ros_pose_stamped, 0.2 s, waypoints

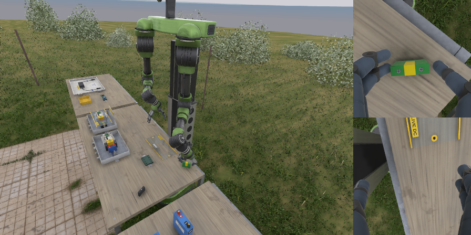R 117 -46 1017, 4 8 -100, 98 -19 3, 126, tips 0 -75 146, 12 74 147, -12 74 147. L 191 408 925, -26 -16 -95, -39 92 -5, 62, tips 0 40 146, 12 -39 147, -12 -38 146. Base. Camera 814 943 1800, -58 -62 -54, -75 66 4
right_pose: {position: {x: 0.1173, y: -0.0460, z: 1.0173}, orientation: {x: -0.770, y: -0.636, z: -0.042, w: 0.018}}
right_gripper: {position: 0.1261}
right_thumb: {thumb_x: 0.0000, thumb_y: -0.0749, thumb_z: 0.1456}
right_index: {index_x: 0.0115, index_y: 0.0737, index_z: 0.1467}
right_middle: {middle_x: -0.0115, middle_y: 0.0737, middle_z: 0.1467}
left_pose: {position: {x: 0.1906, y: 0.4082, z: 0.9248}, orientation: {x: 0.194, y: -0.969, z: 0.056, w: 0.145}}
left_gripper: {position: 0.0618}
left_thumb: {thumb_x: 0.0000, thumb_y: 0.0403, thumb_z: 0.1455}
left_index: {index_x: 0.0115, index_y: -0.0390, index_z: 0.1465}
left_middle: {middle_x: -0.0115, middle_y: -0.0381, middle_z: 0.1464}
base: {forward: 0.0000, left: 0.0000, turn_left: 0.000}

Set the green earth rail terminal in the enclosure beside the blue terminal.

right_thumb: {thumb_x: 0.0000, thumb_y: -0.0748, thumb_z: 0.1456}
right_index: {index_x: 0.0115, index_y: 0.0736, index_z: 0.1468}
right_middle: {middle_x: -0.0115, middle_y: 0.0736, middle_z: 0.1468}
left_pose: {position: {x: 0.1909, y: 0.4082, z: 0.9247}, orientation: {x: 0.194, y: -0.969, z: 0.056, w: 0.144}}
left_gripper: {position: 0.0590}
left_thumb: {thumb_x: 0.0000, thumb_y: 0.0373, thumb_z: 0.1455}
left_index: {index_x: 0.0115, index_y: -0.0359, index_z: 0.1465}
left_middle: {middle_x: -0.0115, middle_y: -0.0349, middle_z: 0.1464}
